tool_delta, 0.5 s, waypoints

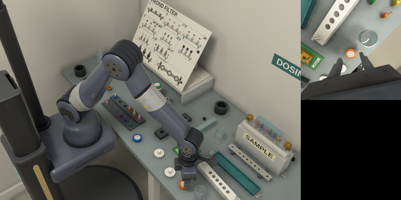R 123 1044 638, -1 100 0, 5 0 -100, 54. Base. Camera 1892, 0 70 71, 100 1 0

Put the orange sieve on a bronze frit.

R500499533 B500500500
